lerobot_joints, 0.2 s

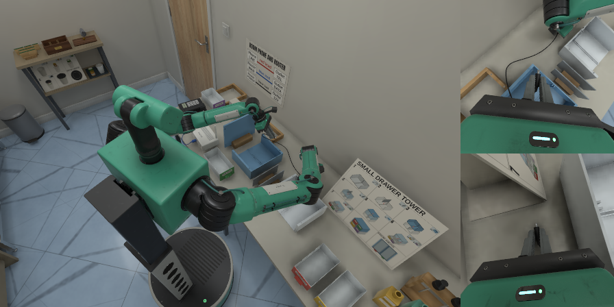R joints 68 29 -96 50 -118 91 140, 680 -422 16, -21 -53 -82, -93 37 0, 11. L joints 58 7 -53 77 -119 76 -21, 685 -103 213, 17 -55 -82, -96 -29 -1, 10. Torso joints 772. Base. Camera -166 -516 1190, 48 41 -77, 63 -78 -2
{"right_j1.pos": 68.2, "right_j2.pos": 29.0, "right_j3.pos": -95.8, "right_j4.pos": 50.4, "right_j5.pos": -118.4, "right_j6.pos": 91.2, "right_j7.pos": 140.4, "right_grip.pos": 10, "left_j1.pos": 57.6, "left_j2.pos": 7.0, "left_j3.pos": -53.0, "left_j4.pos": 77.0, "left_j5.pos": -119.0, "left_j6.pos": 75.5, "left_j7.pos": -20.8, "left_grip.pos": 9, "t1.pos": 771.7, "forward.pos": 0.0, "left.pos": 0.0, "turn_left.pos": 0.0}

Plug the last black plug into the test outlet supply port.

{"right_j1.pos": 68.2, "right_j2.pos": 29.0, "right_j3.pos": -95.8, "right_j4.pos": 50.3, "right_j5.pos": -118.4, "right_j6.pos": 91.1, "right_j7.pos": 140.3, "right_grip.pos": 0, "left_j1.pos": 57.6, "left_j2.pos": 7.0, "left_j3.pos": -53.0, "left_j4.pos": 77.0, "left_j5.pos": -119.0, "left_j6.pos": 75.5, "left_j7.pos": -20.8, "left_grip.pos": 0, "t1.pos": 771.7, "forward.pos": 0.0, "left.pos": 0.1, "turn_left.pos": 0.0}
